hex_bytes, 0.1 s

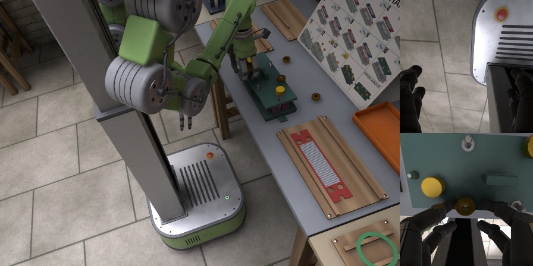R 41 720 800, 0 100 0, 36 0 -93, 39, tips 19 -25 146, 18 30 147, -18 24 147, -18 -24 146. L -251 1076 952, -27 96 5, 28 12 -95, 126, tips 18 74 147, 18 -74 147, -18 -74 147, -18 74 147. Base. Camera 1601, -12 78 61, 99 15 0

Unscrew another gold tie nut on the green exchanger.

8007CC7FF8097FFA86BAC800800800800800800800800800800800800800800800800800800000800800800800800800800800800800800800800800800
